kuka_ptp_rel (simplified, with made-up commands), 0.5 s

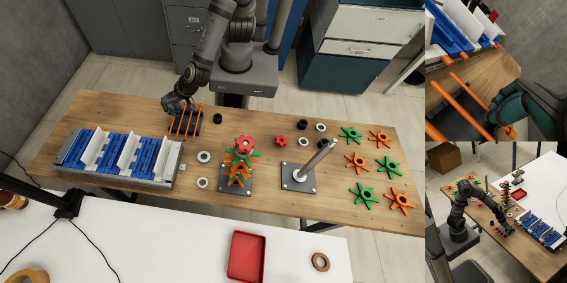R joints -8 17 -30 131 -54 33 117, 356 -209 32, 0 0 -100, 0 -100 0, 0, tips 13 24 105, 17 36 98, 4 37 97. Torso joints 494. Base. Camera 818 16 652, -50 -8 -86, -15 99 0

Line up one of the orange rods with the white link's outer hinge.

PTP_REL {A1 5.50, A2 -2.19, A3 -2.98, A4 -2.48, A5 -0.08, A6 -4.23, A7 -6.99}
